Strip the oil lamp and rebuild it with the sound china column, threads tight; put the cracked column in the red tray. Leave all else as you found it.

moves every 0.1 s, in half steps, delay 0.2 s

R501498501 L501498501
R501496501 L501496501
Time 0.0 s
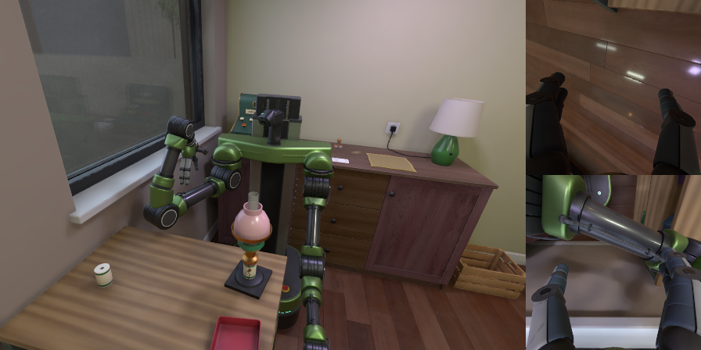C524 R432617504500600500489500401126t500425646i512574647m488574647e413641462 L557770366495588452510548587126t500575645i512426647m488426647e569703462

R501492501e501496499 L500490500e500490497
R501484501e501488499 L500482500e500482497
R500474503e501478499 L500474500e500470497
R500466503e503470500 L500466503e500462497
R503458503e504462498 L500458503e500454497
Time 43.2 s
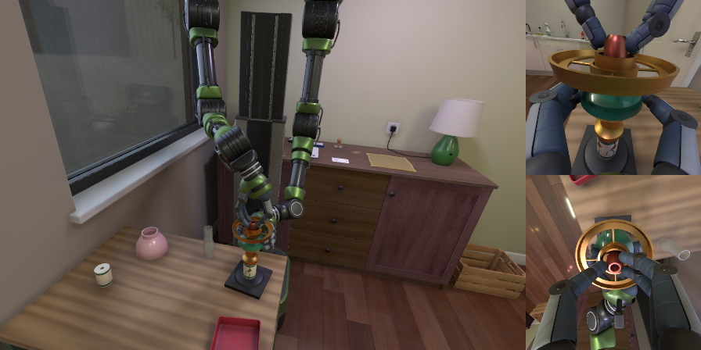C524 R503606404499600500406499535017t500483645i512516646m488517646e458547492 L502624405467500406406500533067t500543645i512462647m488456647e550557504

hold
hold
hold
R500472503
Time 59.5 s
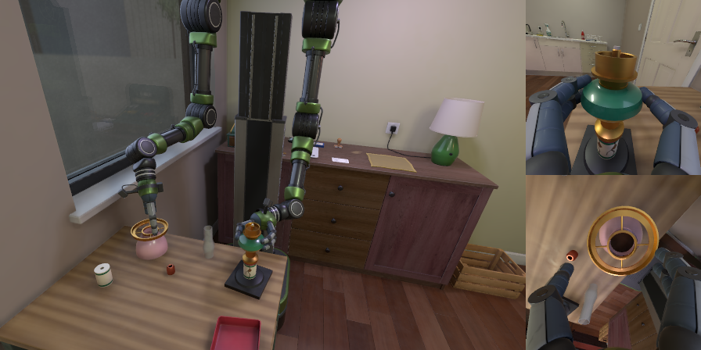C524 R421627431501600501455500589108t500436646i512562647m488562647e442557526 L502624405467500406406500533067t500543645i512462646m488456646e550557504

R609450466501496501500t500511500i500488500m500488500
R609452466t500512500i500487500m500488500
R609452466503496500500t500511500i500489500m500490500
R607450465t500502500i500498500m500498500
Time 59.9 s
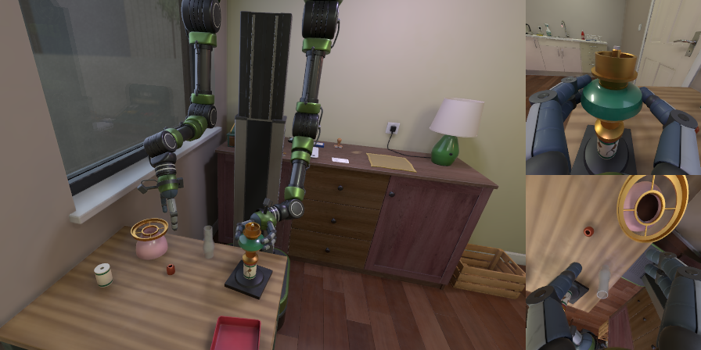C524 R440618424499600502453498588084t500448646i512549647m488549647e443557524 L502624405467500406406500533067t500543645i512462646m488456646e550557504

R607450465501496501500t500507500i500495500m500494500
R607452465501496501500t500501500i500499500m500499500
R610458468t500506500i500495500m500495500
R612464466503496500500t500500499i500499500m500499500
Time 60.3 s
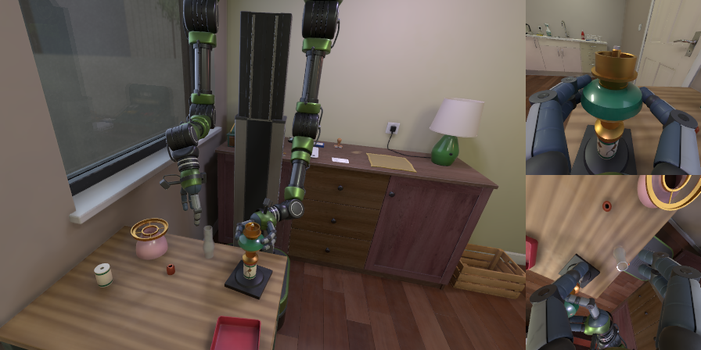C524 R460610418498600504451496587068t500457646i512542647m488542647e446556516 L502624405467500406406500533067t500543645i512462646m488456646e550557504

R613472465t500501500
R614478463501496501500
R614486463501496501500
R610492465501496501500
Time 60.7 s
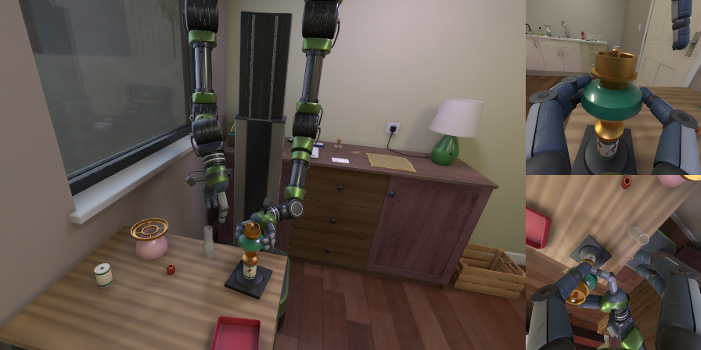C524 R480604411498600505449494586064t500458645i512540647m488540647e451553506 L502624405467500406406500533067t500543645i512462646m488456646e550557504

R596496471500496500500
R577498478
R546498488500498500500
R521498495
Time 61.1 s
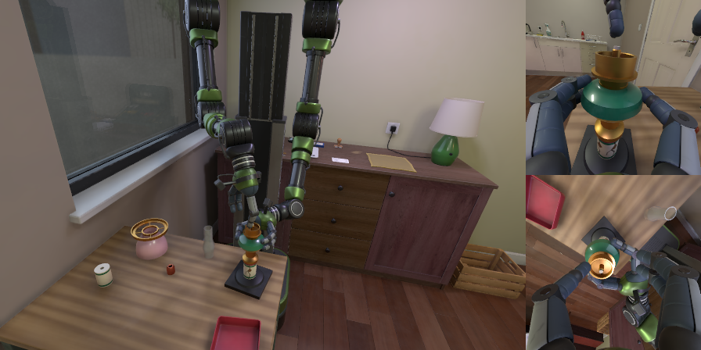C524 R499602405496600506447493584064t500459646i512540647m488540647e459549496 L502624405467500406406500533067t500543645i512462646m488457646e550557504

hold
hold
hold
hold
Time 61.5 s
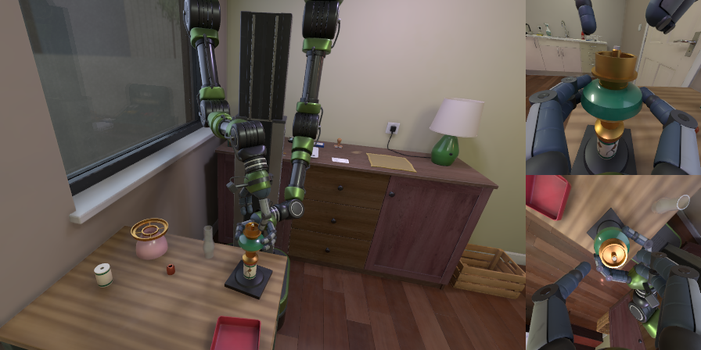C524 R503602404496600506446493584064t500459646i512540647m488540647e461548494 L502624405467500406406500533067t500543645i512462646m488456646e550557504

R500500503
R497500503
hold
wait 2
R500518503t500504500i500496500m500496500
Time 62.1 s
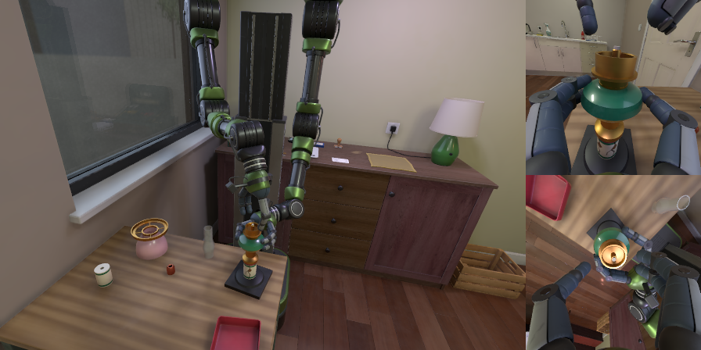C524 R502603404496600506446493584064t500459646i512540647m488540647e461548494 L502624405467500406406500533067t500543645i512462646m488456646e550557504

R500534503t500505500i500495500m500495500
R500544503t500505500i500495500m500495500
R501542501t500505500i500495500m500495500
R501528501t500505500i500495500m500495500
Rt500505500i500495500m500495500
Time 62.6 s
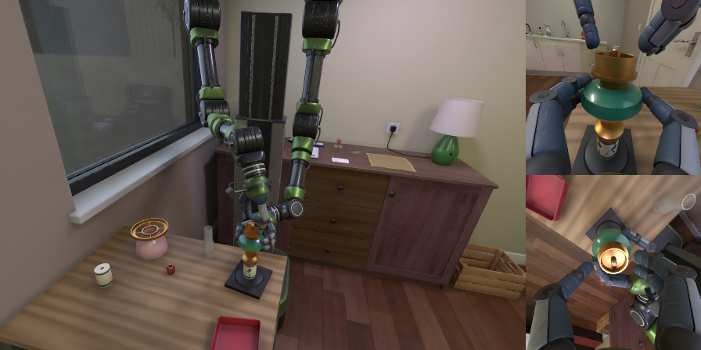C524 R502609404496600506446493584055t500463646i512536647m488536647e461548494 L502624405467500406406500533067t500543645i512462646m488456646e550557504

Rt500505500i500495500m500495500
Rt500506500i500495500m500495500
Rt500506500i500495500m500495500
Rt500506500i500495500m500499500
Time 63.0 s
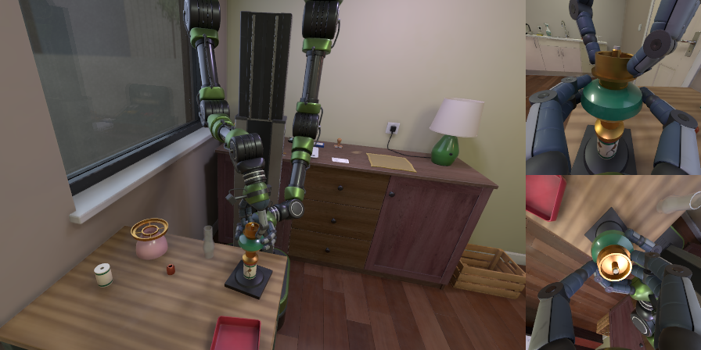C524 R503611404496600506446493584044t500469646i512530647m488530647e461548494 L502624405467500406406500533067t500543645i512462646m488456646e550557504

Rt500507498i500495499m500495499
Rt500522492i500483495m500482495
Rt500534484i500473490m500472490
Rt500527488i500478492m500476492
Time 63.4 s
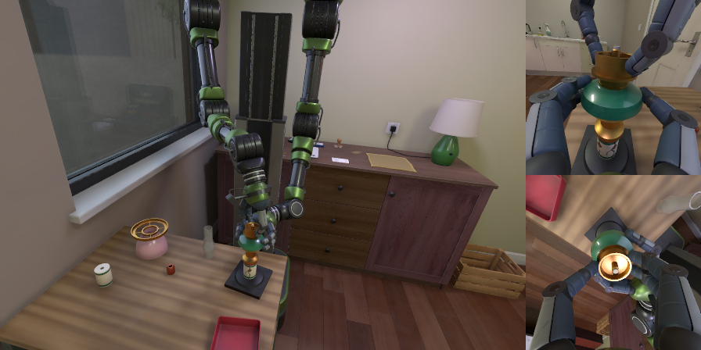C524 R502611404496600506446493584038t500473646i512528647m488529647e461548494 L502624405467500406406500533067t500543645i512462646m488456646e550557504

Rt500527489i500477493m500475492
Rt500530486i500474491m500472490
Rt500533484i500472490m500469489
R500496503t500536481i500469488m500467487
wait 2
R502496504499490501500
R502496504499480501500
R502496504500468500500
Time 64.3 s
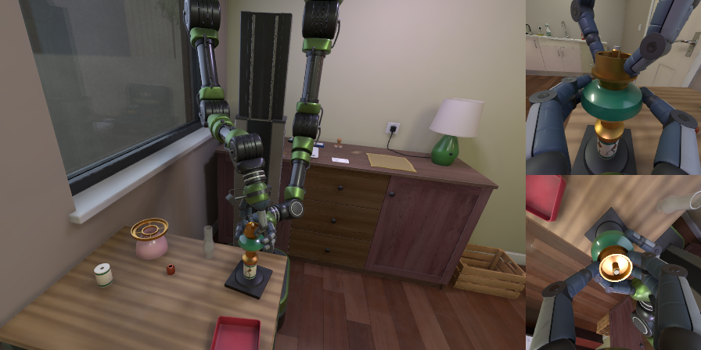C524 R502611404496600506446493584035t500475644i512526646m488528647e461548494 L502624405467500406406500533067t500543645i512462646m488457646e550557505

R502496504501458499500
R502496504501446499500
R502496504500432500500
R502496504500412500500
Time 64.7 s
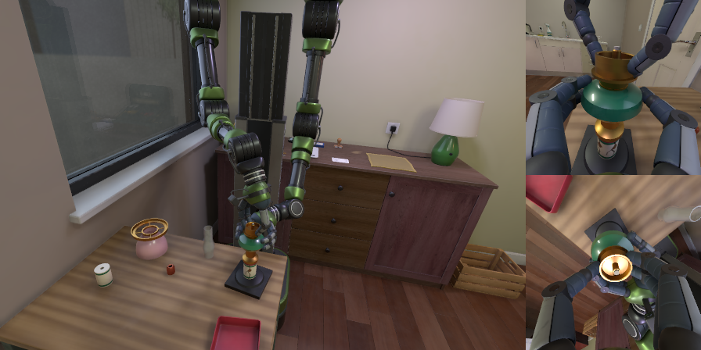C524 R503611404495600505430493571034t500475644i512526646m488528647e460548493 L502624405468500405405500532067t500543645i512462646m488457646e550557505

R500496506500392500500
R500496506501382499500
R499496504501378499500
R499496504501378499500
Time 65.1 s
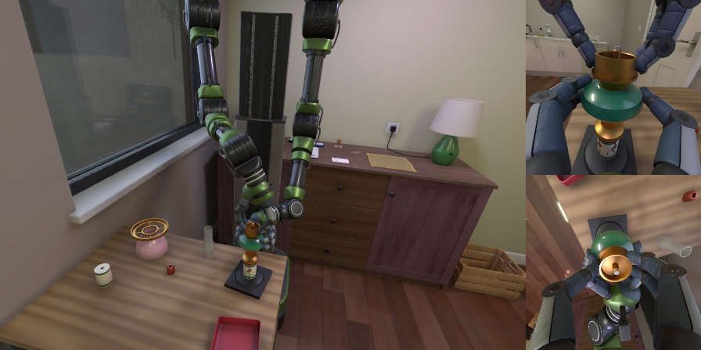C524 R503611404492600501403492523034t500475644i512525646m488528647e460545488 L502624405467500405405500533067t500543645i512462646m488457646e550557505

R497496506503378500500
R497494506503380500500
R496494504503380500500
R496494504501378501500 Lt500458489i500526493
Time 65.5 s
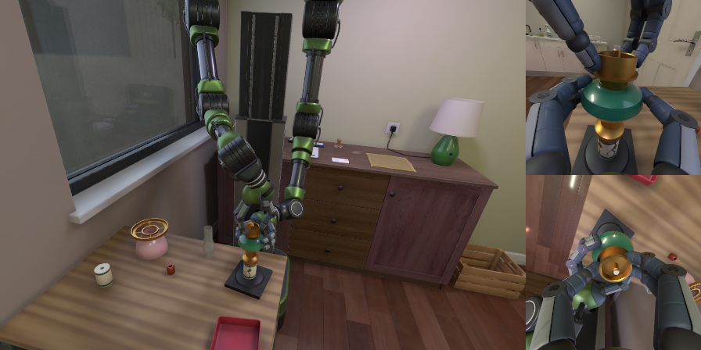C524 R503611404493600496414492449034t500475644i512525646m488528646e464537477 L502624405467500406406501533067t500543645i512462646m488457646e550557505

R496494504501378501500
R496494504501378501500
R494494503501380501500
R494494503501380501500
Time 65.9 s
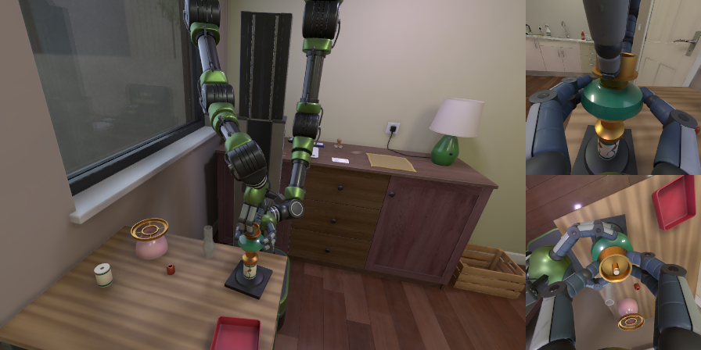C524 R503611405498600493472492404034t500475644i512525646m488528646e470528468 L502624405467500406406500533067t500544645i512463646m488457646e550557505

R494494500501380501500
R496494499499378501500
R497496500499378501500
R497496500499378501500
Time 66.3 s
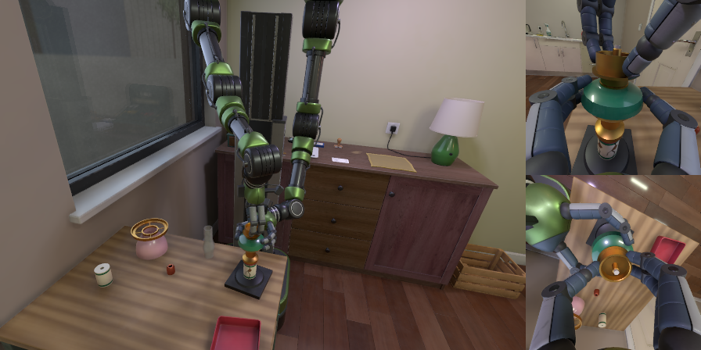C524 R502611405504600494546493411034t500475644i512525646m488528646e475523467 L502624404467500406406500533067t500544645i512463646m488457646e550557505

R499496499499380501500
R500496497499380501500
R500496497497380500500
R501496499497378500500
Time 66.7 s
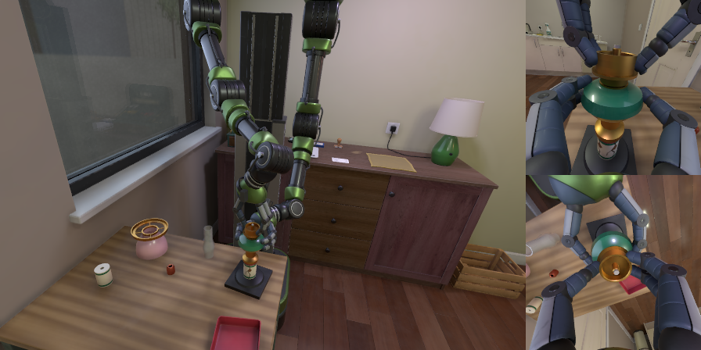C524 R502611405507600498594493467034t500475644i512525646m488528646e475531474 L502624404467500405405499533067t500544645i512463646m488457646e550557504

R503496497497378500500
R504496498497378500500
R504496498497378500500
R504496498499378499500
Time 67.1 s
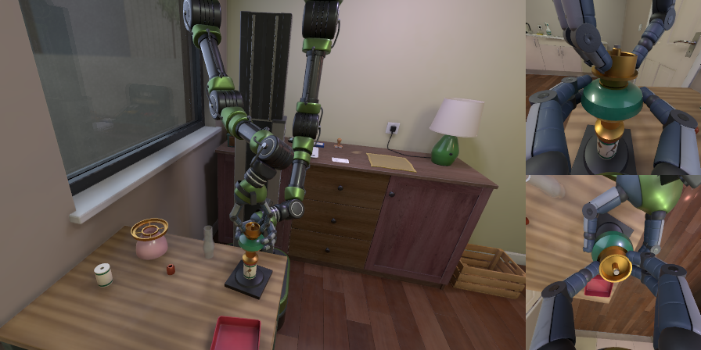C524 R502611405506600504591493541034t500475644i512525646m488528646e471540485 L502624405467500405405499533067t500544645i512463646m488457646e550557504

R506496500499378499500t500536482m500466486
R506496500499380499500
R506496500499382499500
R506496500499396499500
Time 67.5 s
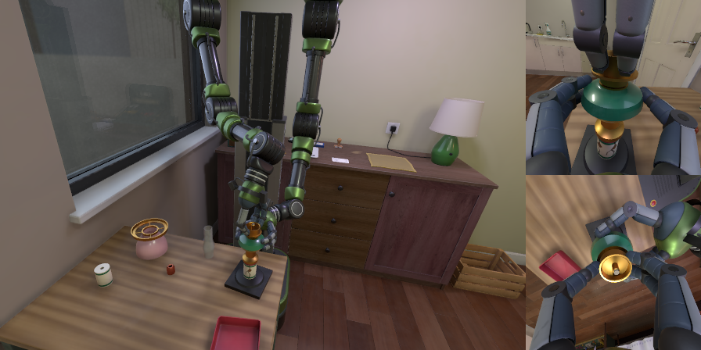C524 R502611404503600507546493588034t500475644i512525646m488528646e467545491 L502624405467500406406499533067t500544645i512463646m488457646e550557504

R504496501500416497500
R504496501500448497500
R503496503500476497500
R503496503
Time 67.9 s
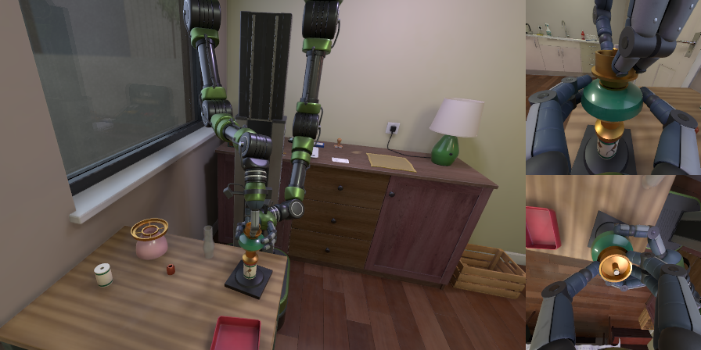C524 R502611404497600507478493597034t500475644i512525646m488528646e462548495 L502624405467500406406499533067t500544645i512463646m488457646e550557505

hold
hold
Rt500519493i500484495m500482495
R503496503500506500500t500499500i500499500m500499500
R501496501500524500500t500499500i500501500m500501500
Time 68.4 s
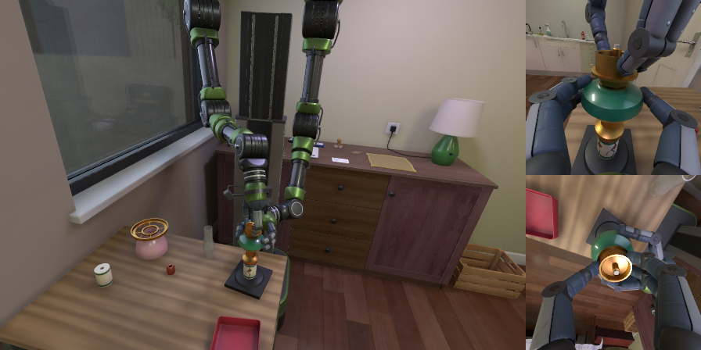C524 R502611404498600506472493596034t500475644i512526646m488528646e462548495 L502624405467500405405499533067t500544645i512463646m488457646e550557505

R501496501500548500500t500498500i500503500m500503500
R500498503500580500500t500498500i500503500m500504500
R500498503500606500500t500493500i500508500m500507500
R499498501500620500500t500491501m500505500
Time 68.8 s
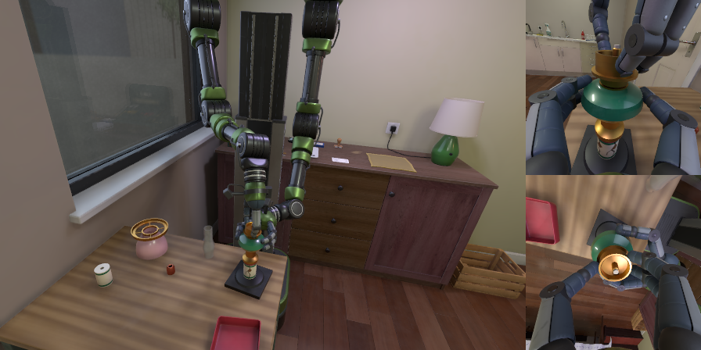C524 R502611404499600507485493599040t500472645i512528647m488530647e462548495 L502624405467500406406499533067t500544645i512463646m488457646e550557504

R499498501499624501500t500491501m500503500
R499498501499626501500t500496501
R500498503499626501500i500501500
R500498503499626501500t500501500
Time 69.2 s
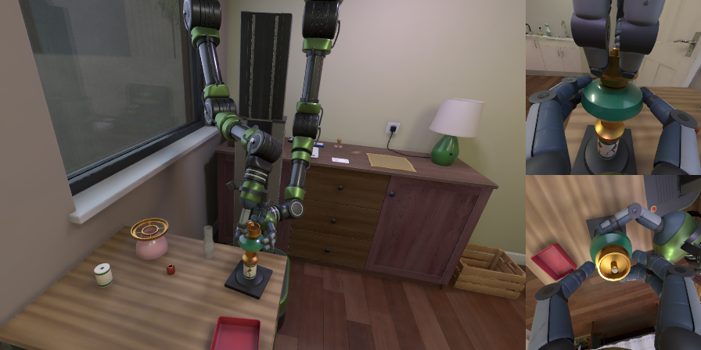C524 R502611404504600507552492585054t500464645i512535647m488536647e467545491 L502624405467500406406500533067t500544645i512463646m488457646e550557504

R500498503499626501500
R500498503500626500500
R497498503500626500500
R499498504501624501500
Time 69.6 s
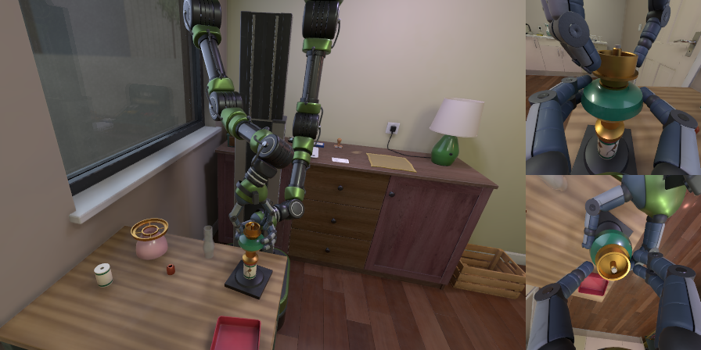C524 R502611405507600501597493522056t500463646i512536647m488536647e473537482 L502624405467500406406500533067t500544645i512463646m488457646e550557504

R499496504501624501500
R500496503500624500500
R500496503500626500500
R500498503500626500500
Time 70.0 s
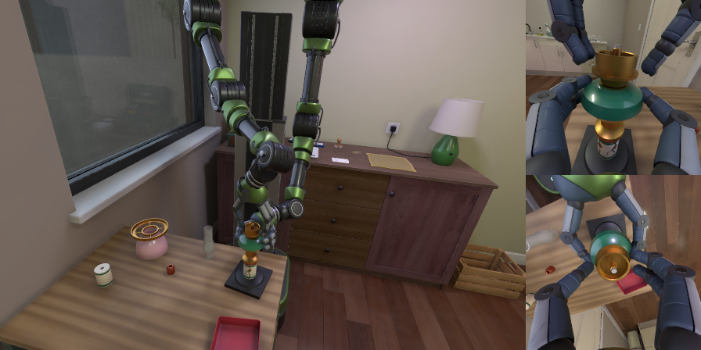C524 R502611405506600496584493447055t500463646i512536647m488536647e476527471 L502624405467500406406500533067t500544645i512463646m488457646e550557505

R500498503501626499500
R500498503501626499500
R502498504500626500500
R502498504500624500500
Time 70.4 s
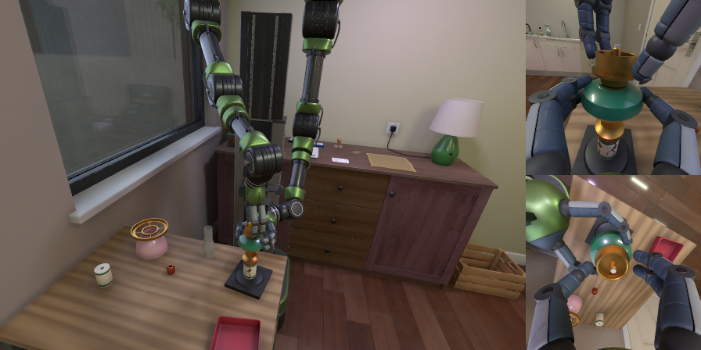C524 R503611404501600493521493402055t500463646i512536647m488536647e473524466 L502624405467500406406500533067t500544645i512463646m488457646e550557505

R502498504499624499500
R500498503499626499500
R500498503500626497500
R500498503501626499500
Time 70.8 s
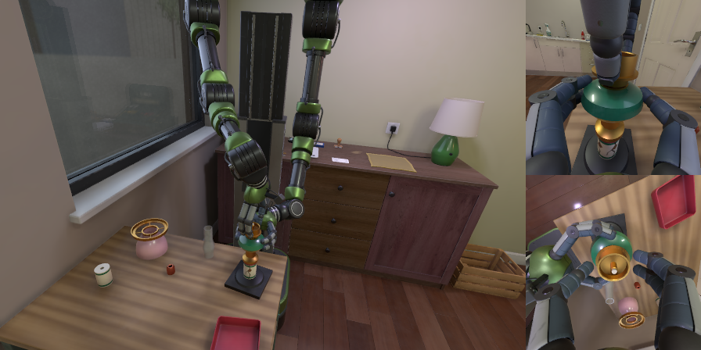C524 R503611404495600494445492417055t500463646i512536647m488536647e467532472 L502624405467500406406500533067t500544645i512463646m488457646e550557505

R501498501500626500500
R500498500500626500500
R500500500499624499500
R499500501499624499500
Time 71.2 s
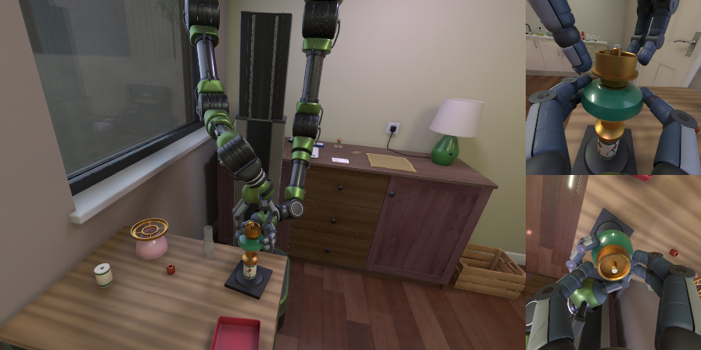C524 R503611404492600499402492481055t500463646i512536647m488536647e461541482 L502624405467500406406500533067t500544645i512463646m488457646e550557505

R500500503497622500500
R501498501497608500500
R503498500497588500500
R503498500499554499500
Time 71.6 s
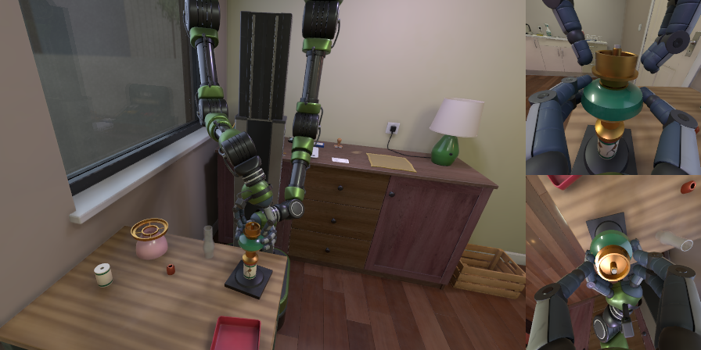C524 R502611404494600505417492556055t500463646i512536647m488536647e460547492 L502624405467500406406500533067t500544645i512463646m488457646e550557504

hold
hold
hold
hold
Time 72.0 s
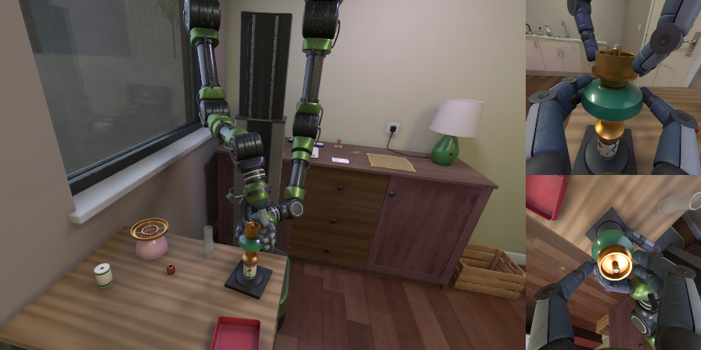C524 R503611404497600506446493584055t500463646i512536647m488536647e460548495 L502624405467500406406500533067t500544645i512463646m488457646e550557504

hold
hold
R499500504
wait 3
R500500503t500504500i500496500m500496500
R500500503500494500500t500512500i500488500m500488500
R500500503500482500500t500512500i500488500m500488500
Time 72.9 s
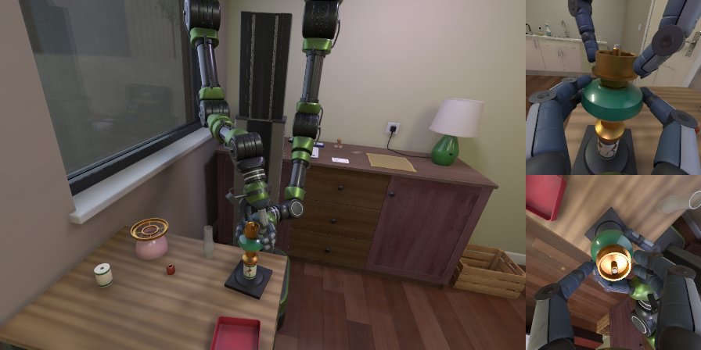C524 R503611404496600506446493584054t500463646i512535647m488535647e460548495 L502624405467500406406500533067t500544645i512463646m488457646e550557504

R500498503500466500500t500504499i500497499m500497499
R502498504500444500500t500516495i500489497m500489497
R502498504500422500500t500530487i500479493m500478492
R500498503500402500500t500538481i500471489m500470489
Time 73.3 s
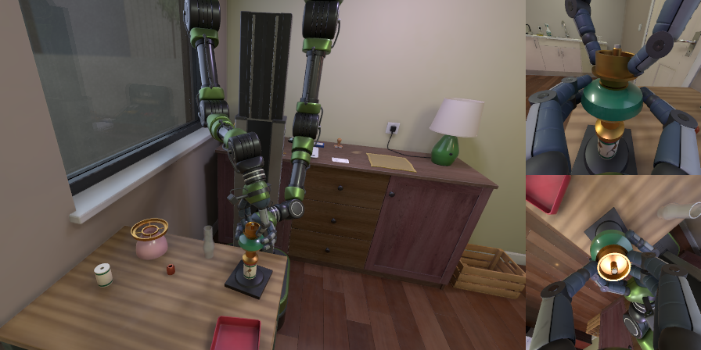C524 R503611404495600505431493572038t500471645i512527646m488527646e460548494 L502624405467500406406500533067t500544645i512463646m488457646e550557504

R500498503500388500500
R499498504500382500500t500537482i500471489m500470488
R499496504501380499500t500536482
R499496504501378499500
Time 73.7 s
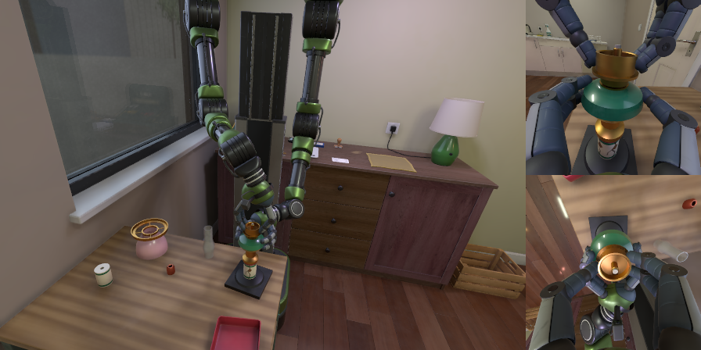C524 R503611405492600501401492515035t500474644i512526646m488526646e460545488 L502624405467500406406500533067t500544645i512463646m488457646e550557505

R499496504503378500500
R499496504501380501500
R497496506501380501500
R497496506501380499500
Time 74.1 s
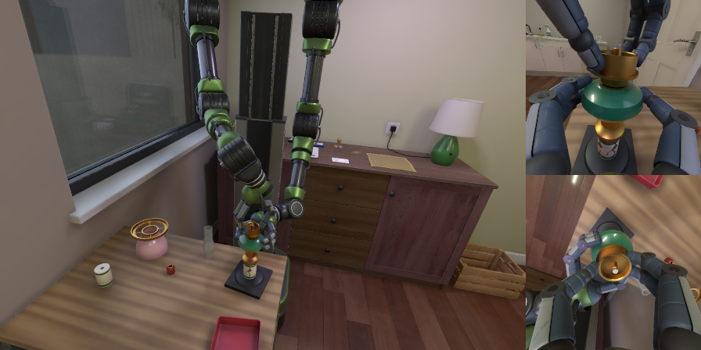C524 R503611405494600495419492442035t500474644i512526646m488526646e463537477 L502624405467500406406500533067t500544645i512463646m488457646e550557505

R496496504501380499500
R497496503501380501500
R497496503501380501500
R497496503501380501500
